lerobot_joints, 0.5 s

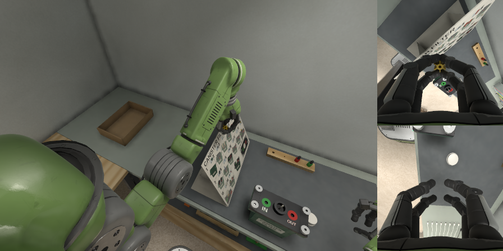R joints 28 -9 75 53 105 165 71, 459 -400 1035, 0 0 -100, 99 11 0, 16, tips 19 -16 146, 18 16 146, -18 15 146, -18 -15 147. L joints -9 2 88 37 113 161 -100, 556 106 1148, 15 -10 -98, 75 -64 17, 0, tips 18 5 146, 18 -6 146, -18 -5 145, -18 5 145. Torso joints 791. Base. Camera 104 36 1636, 60 31 -74, 46 -89 0
{"right_j1.pos": 28.1, "right_j2.pos": -9.1, "right_j3.pos": 74.6, "right_j4.pos": 53.0, "right_j5.pos": 104.7, "right_j6.pos": 164.9, "right_j7.pos": 70.5, "right_grip.pos": 13, "right_thumb_x.pos": 18.8, "right_thumb_y.pos": -15.9, "right_thumb_z.pos": 146.4, "right_index_x.pos": 18.4, "right_index_y.pos": 16.1, "right_index_z.pos": 146.5, "right_middle_x.pos": -18.4, "right_middle_y.pos": 15.3, "right_middle_z.pos": 146.3, "right_ring_x.pos": -18.4, "right_ring_y.pos": -15.4, "right_ring_z.pos": 146.5, "left_j1.pos": -8.7, "left_j2.pos": 2.1, "left_j3.pos": 87.6, "left_j4.pos": 36.9, "left_j5.pos": 113.5, "left_j6.pos": 160.7, "left_j7.pos": -100.1, "left_grip.pos": 0, "left_thumb_x.pos": 18.4, "left_thumb_y.pos": 4.7, "left_thumb_z.pos": 145.7, "left_index_x.pos": 18.4, "left_index_y.pos": -6.4, "left_index_z.pos": 145.8, "left_middle_x.pos": -18.4, "left_middle_y.pos": -4.8, "left_middle_z.pos": 145.5, "left_ring_x.pos": -18.4, "left_ring_y.pos": 4.7, "left_ring_z.pos": 145.3, "t1.pos": 790.6, "forward.pos": 0.0, "left.pos": 0.0, "turn_left.pos": 0.0}

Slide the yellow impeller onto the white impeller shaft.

{"right_j1.pos": 28.1, "right_j2.pos": -9.0, "right_j3.pos": 74.4, "right_j4.pos": 53.0, "right_j5.pos": 104.7, "right_j6.pos": 164.9, "right_j7.pos": 70.6, "right_grip.pos": 13, "right_thumb_x.pos": 18.8, "right_thumb_y.pos": -15.7, "right_thumb_z.pos": 147.3, "right_index_x.pos": 18.4, "right_index_y.pos": 16.3, "right_index_z.pos": 146.4, "right_middle_x.pos": -18.4, "right_middle_y.pos": 14.7, "right_middle_z.pos": 146.7, "right_ring_x.pos": -18.4, "right_ring_y.pos": -15.3, "right_ring_z.pos": 146.3, "left_j1.pos": -27.0, "left_j2.pos": -2.7, "left_j3.pos": 86.8, "left_j4.pos": 41.6, "left_j5.pos": 114.6, "left_j6.pos": 155.5, "left_j7.pos": -102.1, "left_grip.pos": 0, "left_thumb_x.pos": 18.7, "left_thumb_y.pos": 1.1, "left_thumb_z.pos": 144.1, "left_index_x.pos": 18.4, "left_index_y.pos": 0.2, "left_index_z.pos": 143.0, "left_middle_x.pos": -18.4, "left_middle_y.pos": -0.3, "left_middle_z.pos": 143.9, "left_ring_x.pos": -18.4, "left_ring_y.pos": 0.3, "left_ring_z.pos": 143.7, "t1.pos": 790.6, "forward.pos": 0.2, "left.pos": -0.3, "turn_left.pos": 0.0}
